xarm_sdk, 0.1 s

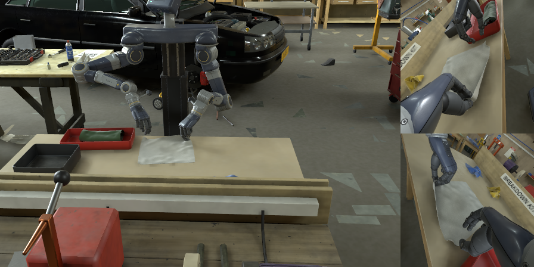R 410 -106 884, 3 2 -100, 79 61 3, 26, tips 15 26 124, 23 68 125, 6 67 125, -10 41 66, -21 40 59. L 411 111 845, 0 0 -100, -61 79 0, 0, tips 15 -40 124, 24 -49 125, 6 -47 125, -10 -43 56, -22 -42 51. Base. Camera 2263 274 1744, -90 -4 -43, -4 100 -1
right.set_servo_cartesian([409.6, -106.1, 883.9, 178.1, -0.1, 127.5])
right.set_gripper_position(233)
right.move_thumb(14.9, 26.2, 124.3)
right.move_index(23.4, 67.7, 125.0)
right.move_middle(6.3, 67.2, 125.1)
right.move_ring(-9.9, 40.7, 65.9)
right.move_little(-21.1, 39.6, 59.1)
left.set_servo_cartesian([411.4, 110.8, 845.0, 179.9, -0.1, -142.4])
left.set_gripper_position(0)
left.move_thumb(14.7, -40.4, 124.4)
left.move_index(23.9, -49.0, 125.3)
left.move_middle(5.9, -47.4, 125.3)
left.move_ring(-10.3, -43.0, 56.1)
left.move_little(-22.0, -41.8, 50.9)
base.move(0.0, 0.0, 0.0)

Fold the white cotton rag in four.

right.set_servo_cartesian([411.6, -103.9, 889.3, 179.6, 0.1, 127.5])
right.set_gripper_position(232)
right.move_thumb(15.0, 25.6, 124.2)
right.move_index(23.9, 67.1, 125.6)
right.move_middle(6.4, 68.0, 124.9)
right.move_ring(-9.9, 40.7, 66.1)
right.move_little(-21.5, 39.7, 58.6)
left.set_servo_cartesian([411.6, 110.8, 844.9, 179.9, -0.1, -142.4])
left.move_thumb(18.6, -67.4, 112.4)
left.move_index(19.2, -34.7, 118.9)
left.move_middle(4.6, -35.0, 118.0)
left.move_ring(-10.4, -43.2, 56.0)
left.move_little(-21.4, -41.0, 51.2)
base.move(0.1, -0.2, 0.0)
